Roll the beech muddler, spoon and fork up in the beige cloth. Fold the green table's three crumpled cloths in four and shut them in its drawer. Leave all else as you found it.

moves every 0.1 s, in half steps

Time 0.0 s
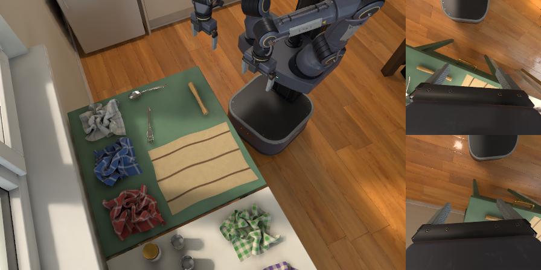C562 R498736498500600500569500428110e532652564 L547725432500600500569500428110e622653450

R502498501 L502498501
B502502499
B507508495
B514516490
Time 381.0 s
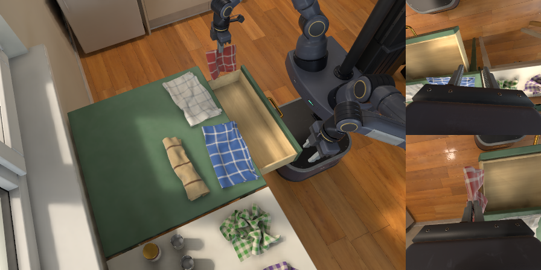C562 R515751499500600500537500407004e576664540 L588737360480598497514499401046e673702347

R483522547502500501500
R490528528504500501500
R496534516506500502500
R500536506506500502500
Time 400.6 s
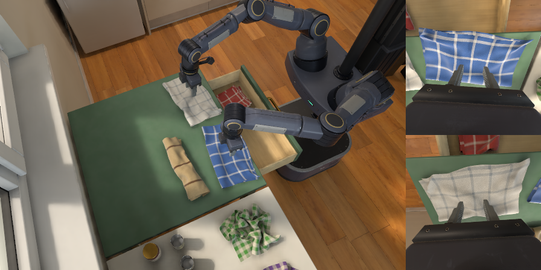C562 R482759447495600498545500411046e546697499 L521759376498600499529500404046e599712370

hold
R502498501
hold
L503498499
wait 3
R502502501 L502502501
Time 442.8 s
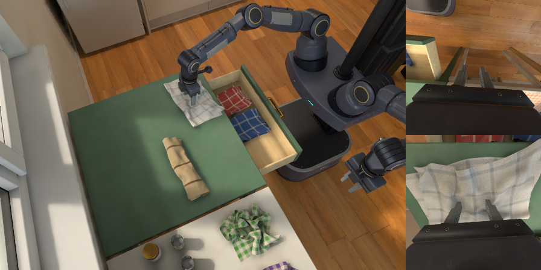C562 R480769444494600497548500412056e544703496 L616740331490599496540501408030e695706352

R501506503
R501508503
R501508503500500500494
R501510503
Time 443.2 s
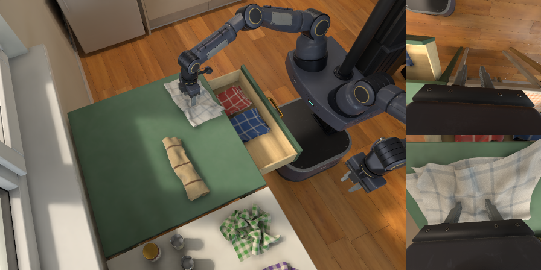C562 R480770443494600497548500412057e544703496 L616740331490599496540501408030e695706352

hold
R501508503
hold
hold
R501508503500500500495
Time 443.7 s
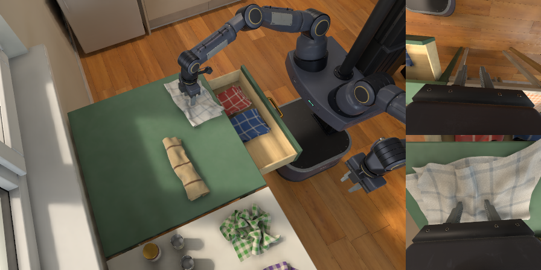C562 R480770443494600497548500412051e544704495 L616740331490599496540501408030e694706352

hold
hold
hold
R501508503501500498495
hold
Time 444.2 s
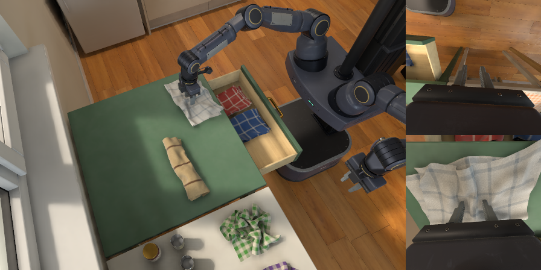C562 R480770443494600497548500412042e544704495 L616740331490599496540501408030e694706352

R501508503500500500500
hold
R501508503500500500494
hold
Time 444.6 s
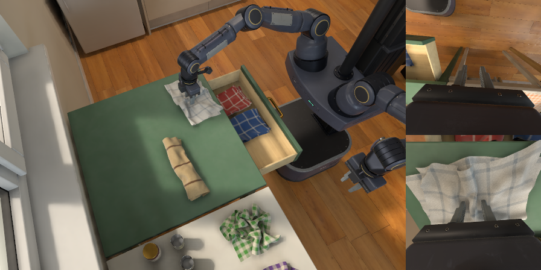C562 R480770444494600497548500412037e544704495 L616740331490599496540501408030e695706352

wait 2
R501506503500500500495
hold
R501508503
hold
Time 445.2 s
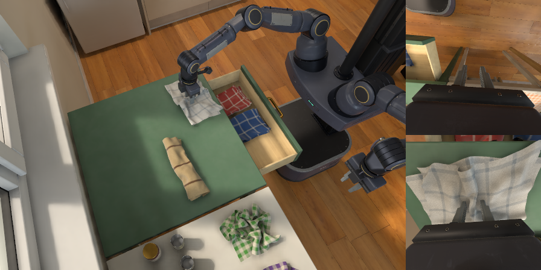C562 R480770444494600497548500412032e544704495 L616740331490599496540501408030e695706352

R501508503500500500495
hold
hold
hold
R502508501500500500495
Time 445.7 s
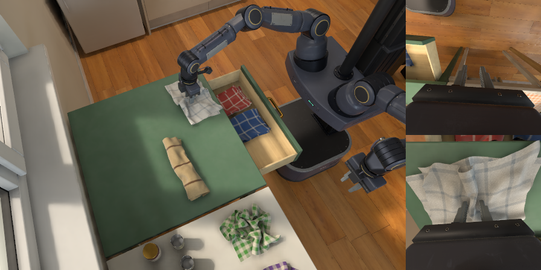C562 R480770444494600497548500412028e544704495 L616740331490599496540501408030e695706352

hold
hold
hold
R501508503500500500494
hold
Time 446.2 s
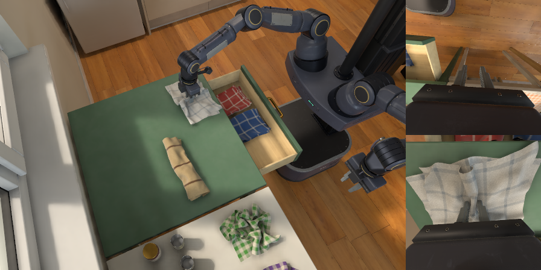C562 R480770443494600497548500412019e544704495 L616740331490599496540501408030e694706352

hold
hold
R501508503500500500494
hold
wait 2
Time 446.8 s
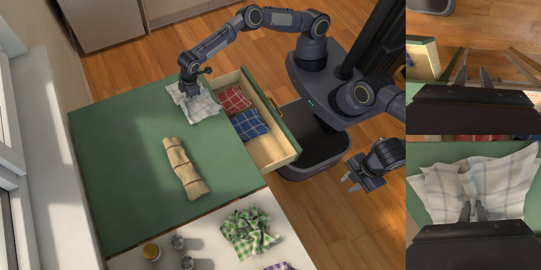C562 R480770444494600497548500412014e544704495 L616740331490599496540501408030e695706352

R504508501500500500495
hold
R501508503
hold
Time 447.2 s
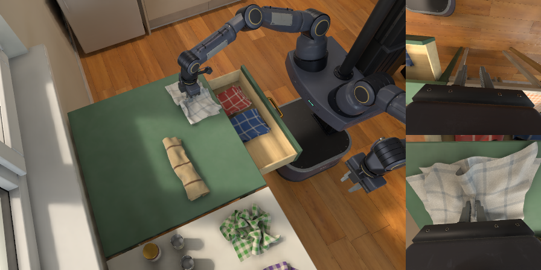C562 R480770443494600497548500412011e544704495 L616740331490599496540501408030e694706352

R501508503500500500496
hold
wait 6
R503506503
hold
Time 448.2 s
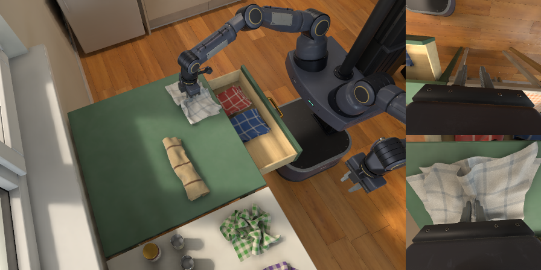C562 R480770443494600497548500412009e544704495 L616740331490599496540501408030e694706352

R501508503
hold
hold
hold
hold
R502508501
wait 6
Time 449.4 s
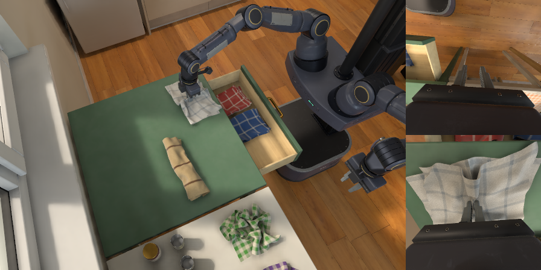C562 R480770444494600497548500412006e544704495 L616740331490599496540501408030e694706352

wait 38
R501504503
R503500503
R503494503
R504486501
R504474501498498499495
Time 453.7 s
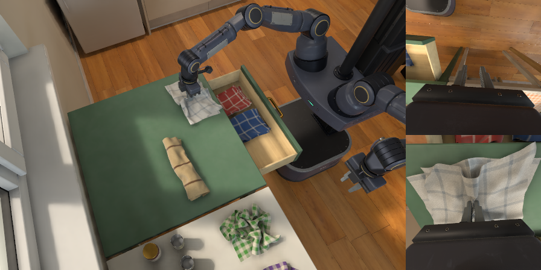C562 R480769444494600497548500412005e544703495 L616740331490599496540501408030e695706352

R505468504
R505466504
R505468504
R503468503
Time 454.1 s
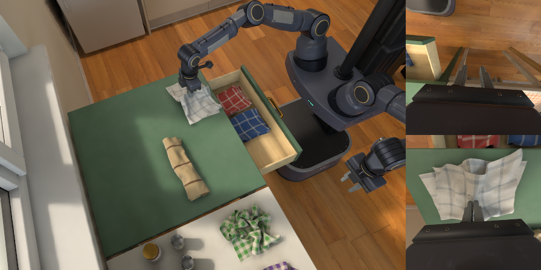C562 R481761444494600497548500413003e545700496 L616740331490599496540501408030e695706352

R503468503501500498500
R505472504
R505480504
R503486503
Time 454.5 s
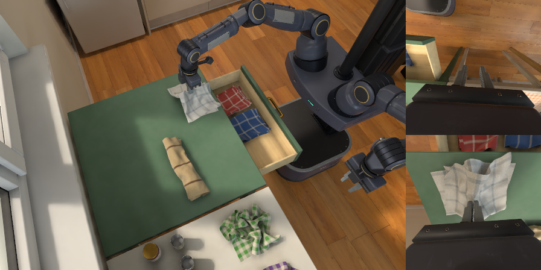C562 R482756444495600497548500412003e546698495 L616740331490599496540501408030e695706352

R501490503
hold
hold
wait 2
R501494503
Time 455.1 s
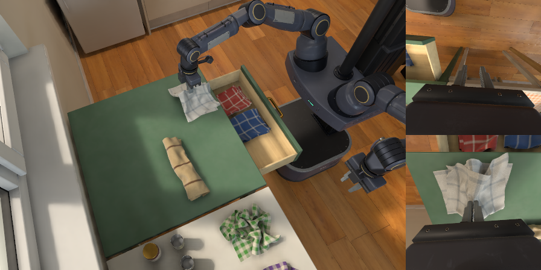C562 R482755444495600497548500413003e546698495 L616740331490599496540501408030e695706352

R503488503
R503480503
R503472503
R505464504
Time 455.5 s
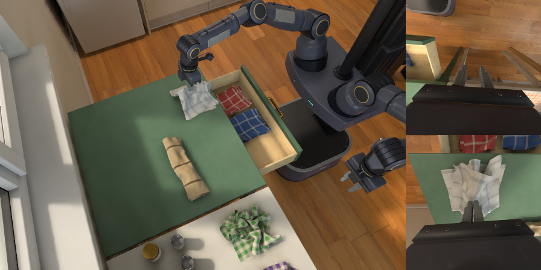C562 R482751444495600497548500413003e547697494 L616740331490599496540501408030e695706352

R509456505
R511452506500502500500
R513452505
R515456506
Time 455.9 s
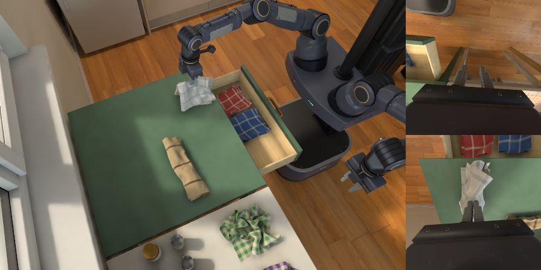C562 R484742445495600497548500412003e549694494 L616740331490599496540501408030e695706352

R517456506501502498500
R521456506
R524460505501504496500
R523466506501504496500
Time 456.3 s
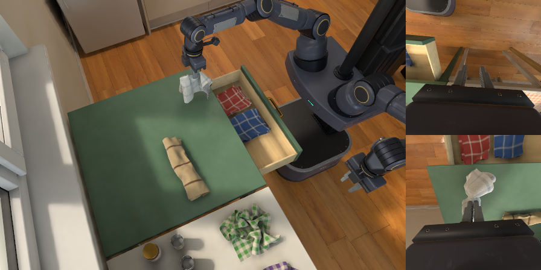C562 R488732446497600498546500411003e551690493 L616740331490599496540501408030e695706352

R521474506501502496500
R516480504501502498500
R509488503
hold
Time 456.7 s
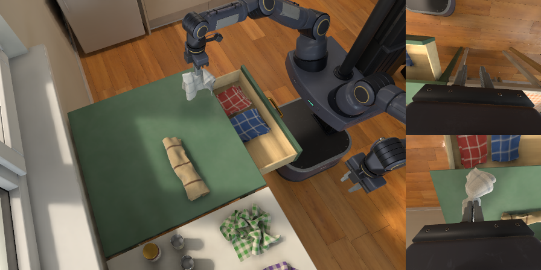C562 R491729446498600499545500410003e552687494 L616740331490599496540501408030e695706352

R503498503
hold
hold
hold
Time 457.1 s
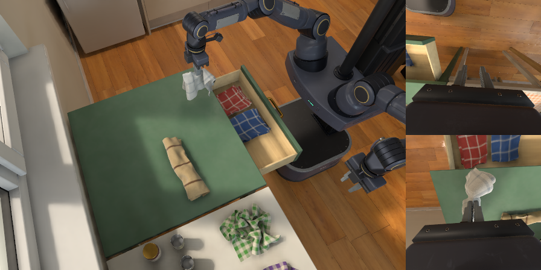C562 R491729446498600499545500410003e552687494 L616740331490599496540501408030e695706352

hold
hold
hold
hold
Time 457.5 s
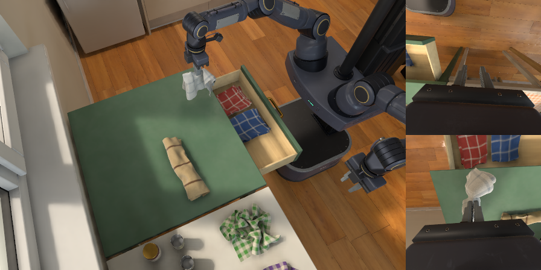C562 R491729446498600499545500410003e552687494 L616740331490599496540501408030e695706352

hold
hold
hold
hold
R508500501
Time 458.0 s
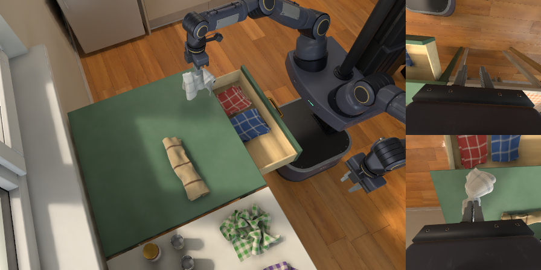C562 R491729446498600499545500410003e552687494 L616740331490599496540501408030e695706352

R517500500
R532498495
R547496490499500497500
R561498484497502497500e515468533
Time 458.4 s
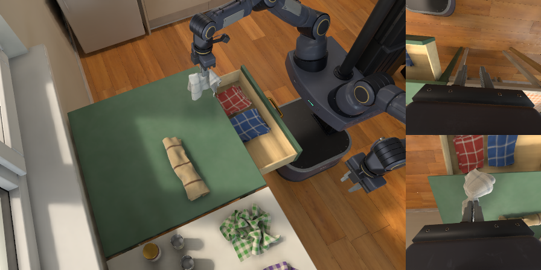C562 R498729444499600498544499410003e555682498 L616740331490599496540501408030e695706352

R569500481e517466534
R575500477496500499500
R575500470494500498500
R570502466495502496500
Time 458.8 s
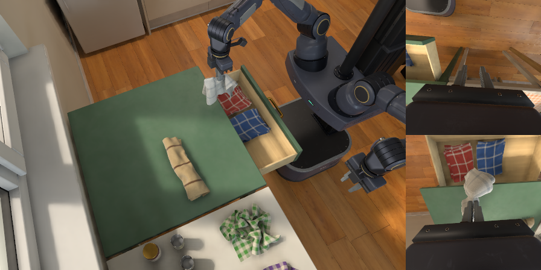C562 R514729438500600496544496410003e559675505 L616740331490599496540501408030e695705352

R565502464495502496500
R562504459495500496500
R559502456494500498500
R558504453493500497500
